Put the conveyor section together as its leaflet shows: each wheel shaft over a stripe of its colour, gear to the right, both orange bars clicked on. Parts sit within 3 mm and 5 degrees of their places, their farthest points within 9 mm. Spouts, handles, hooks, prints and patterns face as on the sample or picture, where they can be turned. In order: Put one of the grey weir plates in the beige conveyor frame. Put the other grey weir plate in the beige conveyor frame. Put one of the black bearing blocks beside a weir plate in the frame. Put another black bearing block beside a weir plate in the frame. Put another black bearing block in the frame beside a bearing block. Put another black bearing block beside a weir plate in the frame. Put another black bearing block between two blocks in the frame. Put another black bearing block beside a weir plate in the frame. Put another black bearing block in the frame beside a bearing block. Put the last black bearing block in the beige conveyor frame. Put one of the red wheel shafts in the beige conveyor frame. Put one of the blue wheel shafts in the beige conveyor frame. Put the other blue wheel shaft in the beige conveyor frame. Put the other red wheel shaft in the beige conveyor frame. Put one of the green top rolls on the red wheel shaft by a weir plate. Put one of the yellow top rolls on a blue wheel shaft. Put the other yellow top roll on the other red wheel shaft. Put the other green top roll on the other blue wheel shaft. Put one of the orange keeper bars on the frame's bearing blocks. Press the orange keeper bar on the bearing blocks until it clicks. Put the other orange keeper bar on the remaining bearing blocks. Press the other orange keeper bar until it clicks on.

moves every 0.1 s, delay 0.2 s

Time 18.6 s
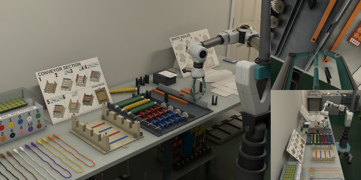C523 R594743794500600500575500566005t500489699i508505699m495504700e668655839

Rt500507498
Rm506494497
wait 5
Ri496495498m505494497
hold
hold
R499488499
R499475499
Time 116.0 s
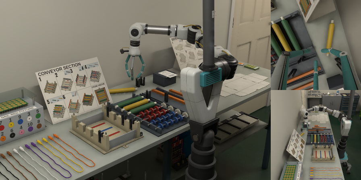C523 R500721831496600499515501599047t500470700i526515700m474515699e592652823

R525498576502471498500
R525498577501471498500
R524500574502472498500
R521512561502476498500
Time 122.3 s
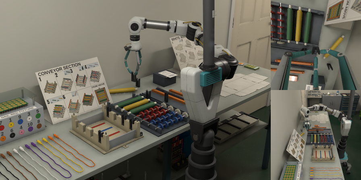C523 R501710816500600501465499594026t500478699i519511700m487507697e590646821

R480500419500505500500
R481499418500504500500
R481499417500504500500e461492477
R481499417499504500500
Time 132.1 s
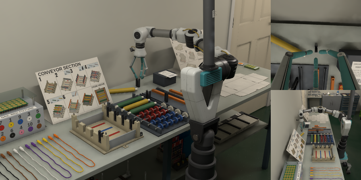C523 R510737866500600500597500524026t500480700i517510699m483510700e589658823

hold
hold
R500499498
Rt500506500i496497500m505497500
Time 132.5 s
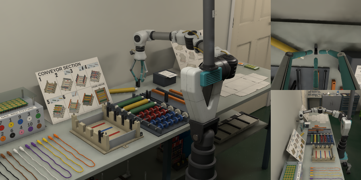C523 R510741866500600500597500524026t500480700i517510699m483510700e589660823

Rt500511500i491495500m509495500
Rt500504499i496498499m505497499
Rt500505498i493496498m507496498
Rt500506498i493495498m506496498
hold
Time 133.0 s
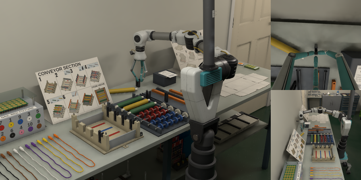C523 R510742866500600500597500524012t500488700i512507699m490506699e589660823

hold
Ri496494498
Rt500504499
hold
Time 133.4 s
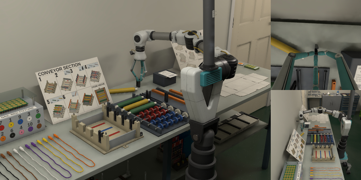C523 R510742866500600500597500524005t500489699i509508699m496502698e589660823

hold
hold
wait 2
R500488498
R500476498
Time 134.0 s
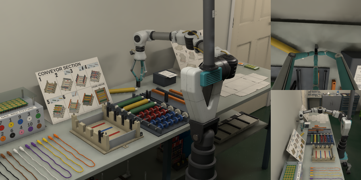C523 R510742866500600500597500524006t500489699i510508699m496502697e589660823

R500459498
R500448498
R500441498
R500440498
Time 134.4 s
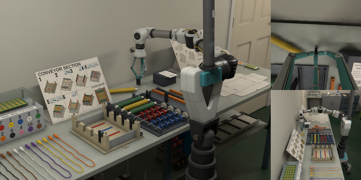C523 R510736866500600500597500524005t500489699i510508699m496502697e589658823

R500447498
R500459497
R500474497
Ri496493498
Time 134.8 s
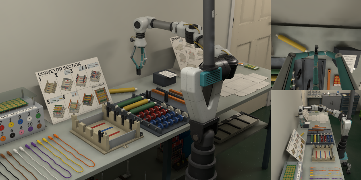C523 R510717866500600500597500524005t500489699i510508699m496502697e588650821

hold
hold
hold
B499500500
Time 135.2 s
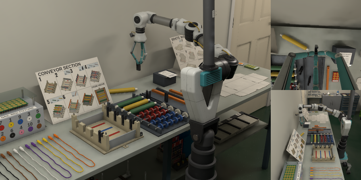C523 R510711866500600500597500524006t500489699i510507699m496502697e587647820

B491500500
B476500500
B461500501
R503495496 B452500501
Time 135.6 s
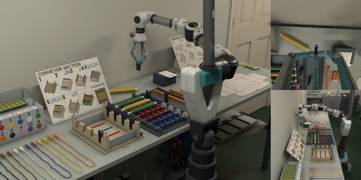C523 R510712865500600500597500524006t500489699i510507699m496502697e588647819

B451500501
B457500501
B469500500
B486500500
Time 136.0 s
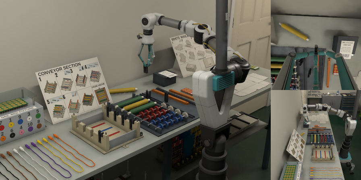C523 R523711850500600500597500524006t500489699i510507699m496502697e600647805

B497505500
B500515500
B499527500
B497538501
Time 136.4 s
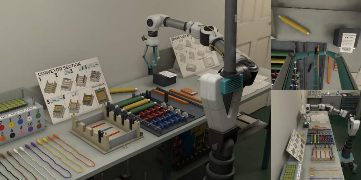C523 R528711844500600500597500525006t500489699i510507699m496502697e605647798

R496496493501500499500 B495548501
B494556501
B494560501
B494562502
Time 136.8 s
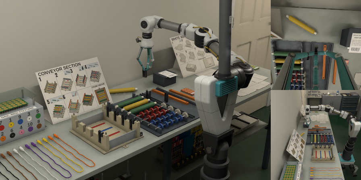C523 R517711833500600500597500525006t500489699i510507699m496502697e593647786

B493563502
B493562501
B494559501
B495554502
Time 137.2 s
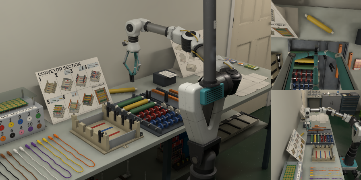C523 R497711811501600500597499525006t500489699i510507699m496502697e574647766

B495547502
B496538501
R503499500 B497528500
B498516500
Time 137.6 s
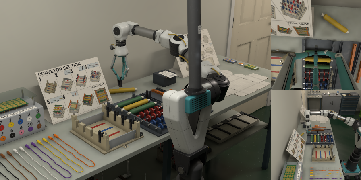C523 R480711793501600500597499525006t500489699i510507699m496502697e558647748

hold
hold
R498500490 B500500500
R489499474
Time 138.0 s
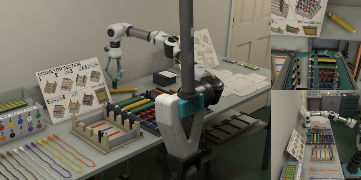C523 R474711786501600501597499526006t500489699i510507699m496502697e553647742

R476497453500501500500
R469497439
R465498432
R464499429500501500500
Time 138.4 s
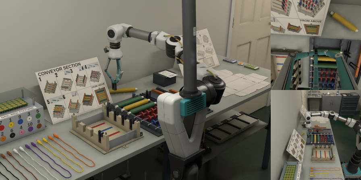C523 R473711781500600500597500525006t500489699i510507699m496502697e553646742

R465499428500502500500
R465499427
R465499428
R465499428499501501500e470495482
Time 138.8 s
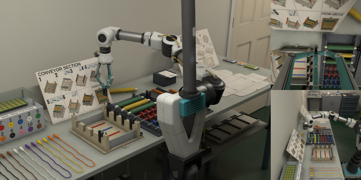C523 R460711759500600500597499524006t500489699i510507699m496502697e547644739

R465499428499502501500
R465499428
R465499427
R465501429500501501500
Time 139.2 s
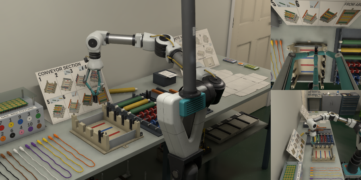C523 R448711736500600500598500522006t500489699i510507699m496502697e538642733

R468506435
R474514445500501501500
R483522462
R491526479
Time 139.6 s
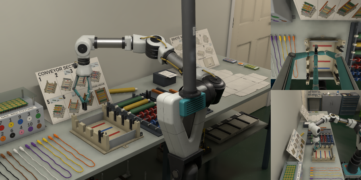C523 R437712714500600500598500521006t500489699i510507699m496502697e526642725

R496520490
R499512496
hold
hold
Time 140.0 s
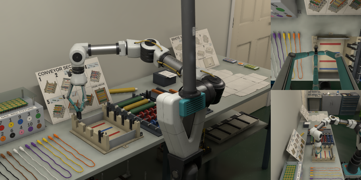C523 R432719704499600500598501520006t500489699i510507699m496502697e520646721

hold
hold
hold
hold
hold
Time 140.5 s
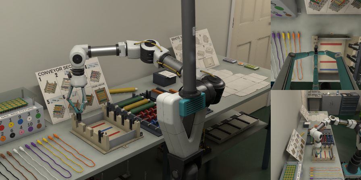C523 R432721704499600500598501520006t500489699i510507699m496502697e520646721

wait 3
R500499497502499500500
R500501496505497502500
R500501495506496503500
R501502495506496503500
R501504496505497502500
R500508497
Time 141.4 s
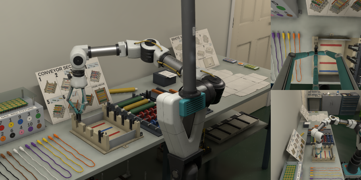C523 R432721704497600504597502523006t500489699i510507699m496502697e521645721

R500513498
R500516498
R500519499
R500520499
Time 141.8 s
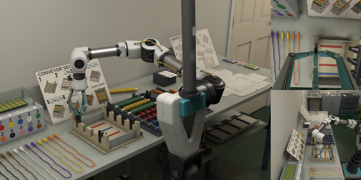C523 R432724704496600508597502525006t500489699i510507699m496502697e521645721

R500520499
R500517499
R500510499
hold
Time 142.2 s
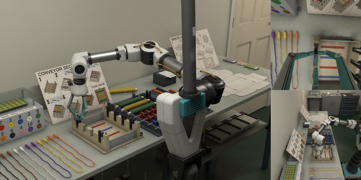C523 R432731704496600508597502525006t500489699i510507699m496502697e520648722

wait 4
R500500498
hold
hold
R500500499t500502500i497497499
Rt500499500i500500501
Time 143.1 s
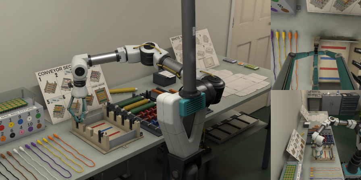C523 R431733704496600508597502525006t500489699i510507699m496502697e520650722

Ri501500500m499501500
Rt500498500i502501500m498501500
Rt500498500i502501499m497502500
Rt500497500i503501500m497502500
Rt500495500i504502500m492505501
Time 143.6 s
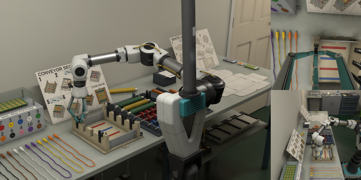C523 R431733704496600508597502525008t500487700i511508700m495502697e520650722

Ri503501500m492505502
Rt500498500i502500500
Rm497502501
hold
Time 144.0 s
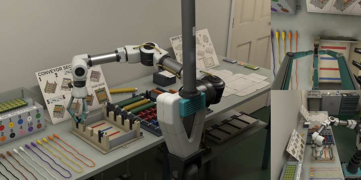C523 R431733704496600508597502525020t500482700i515510700m488507698e520650722

Rm499501500
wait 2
R500486498t500499500i501501500m498501500
R502474501
R512465512
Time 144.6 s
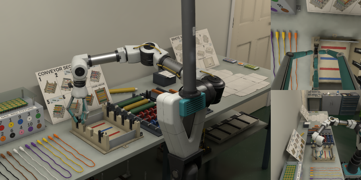C523 R431733704496600508597502525023t500482700i516509700m484509699e520650722

R524467527499499500500t500499500i501500500e525481518
R538477543499498499500e539487529
R548487554499498499500e549494536
R554494559499498499500e556500538
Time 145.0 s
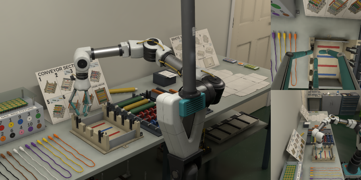C523 R436723709496600507597502526026t500480700i517510700m483510699e524645724

R556497561499498499500e558504536
R556499562498497499500e558505532
R556500562498497498500
R556500563499497498500
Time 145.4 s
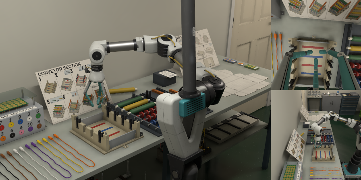C523 R453721728496600506596502528027t500480700i517510700m483510699e542643736

R556499562499497498500
R556498562
R556499562499498499500
R556499563499497499500e549509510
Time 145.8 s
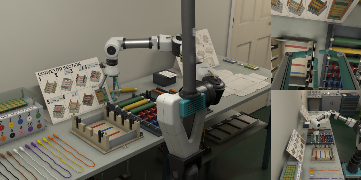C523 R472722749497600504595501531027t500480700i517510700m483510699e561645744

R556499563e545507507
R556498563499497499500e540508505
R556498562e536508504
R556499562499497498500e529507502
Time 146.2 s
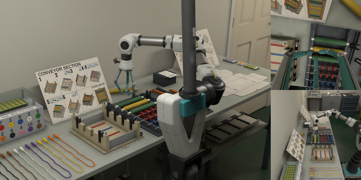C523 R491722770498600502594501534027t500480700i517510700m483510699e578648748

R556499562
R556498563500497498500
R554500561500497499500
R548510552
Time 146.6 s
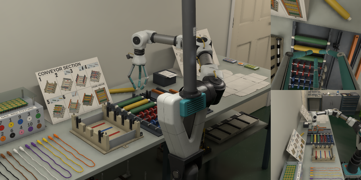C523 R509722790499600501593501537027t500480700i517510700m483510699e589650749

R538522541500498499500
R524531525500499499500
R512532513
R505524504
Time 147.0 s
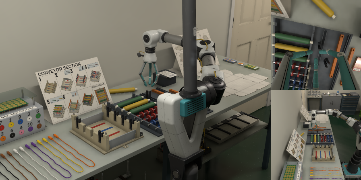C523 R525726807500600500592501539027t500480700i517510700m483510699e593653749

hold
hold
hold
hold
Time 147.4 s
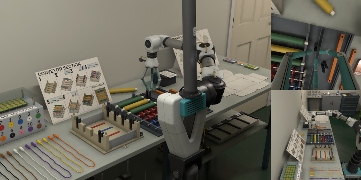C523 R527734810500600500592500540027t500480700i517510700m483510699e594657750

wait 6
R500498498
hold
hold
R499502498500503500500
R498507498501506500500
R498513498501506500500
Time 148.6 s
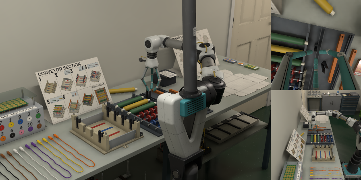C523 R527734810500600500592500539027t500480700i517510700m483510699e594658750

R498516498
R500512498
R500506498
hold
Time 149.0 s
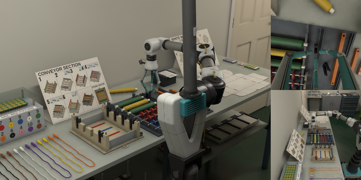C523 R526738809500600500594500534027t500480700i517510700m483510699e594659750

hold
Rt500504500i497499500m502499500
Rt500509500i492496500m507496500
Rt500502499i498499499m502499499
Rt500505498i493496498m507496498
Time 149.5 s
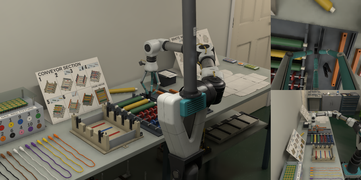C523 R526740809500600501594500534026t500481700i517510700m483510699e594660750

Rt500505500i497498500m503498500
Rt500503501i498498501m502499501
Rt500497501i503501501m502499502
Rt500502499i497497499m501499500
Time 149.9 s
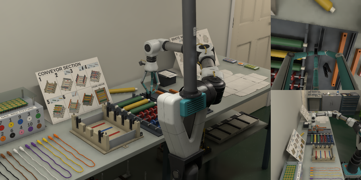C523 R526740809500600500594500534012t500487699i511507699m490506698e594660750

Rt500507498i493496498m505497498
Ri493495497
Rm504498498
Ri495493497
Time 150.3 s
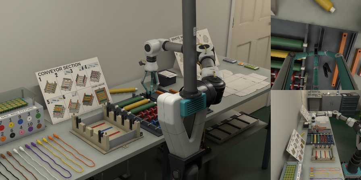C523 R526740809500600500594500534009t500488699i510507700m492505699e594660750

Ri496493498
hold
hold
hold
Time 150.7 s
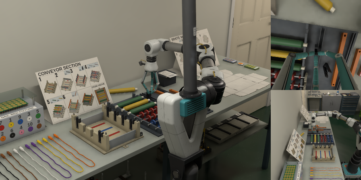C523 R526740809500600500594500534006t500489699i509508699m495503697e594660750

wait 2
R500485498
R500469498
R499447497
R498433494e495474496
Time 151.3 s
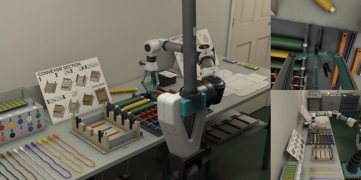C523 R526739809500600500594500534006t500489699i510508699m495503697e594660750

R489432482500501500500e494472495
R480441468e494474495
R468461451500502500500e494480496
R459479440e491488498
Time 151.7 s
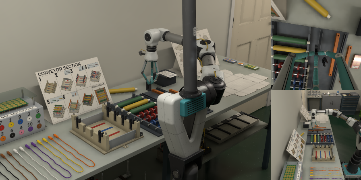C523 R525721808500600501594500534006t500489699i510508699m495503697e594652749

R455492432499502500500e488493499
R453497430499502500500
R452498429499503500500
R452499429
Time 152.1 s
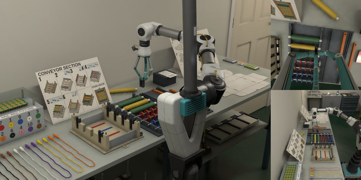C523 R513711791500600501595500532006t500489699i510508699m495503697e591646748

R452499428500503500500
R453499428e466493496
R453499428499502500500e463491494
R452499429499502500500
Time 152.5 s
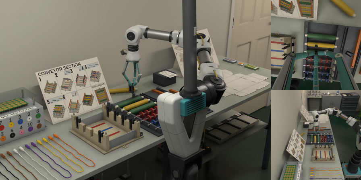C523 R497711769500600501596500529006t500489699i510508699m495503697e583644747

R452498429499503500500
R452499429
R453499429500503501500
R453499429e449493481
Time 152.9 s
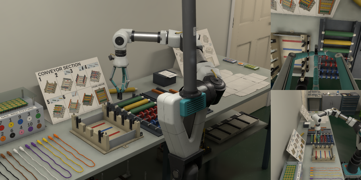C523 R481711746500600500596500527006t500489699i510508699m495503697e569640745

R453499429500503500500
R452499430i496492498
R452499429500502500500
R453500430500502501500
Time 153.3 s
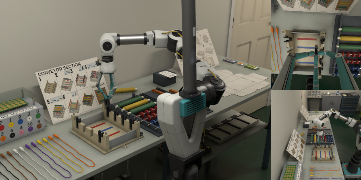C523 R465711724500600501597500524006t500489699i510508699m495503697e552638739

R457505435500503501500
R463512443
R474522460
R485527477e482511490
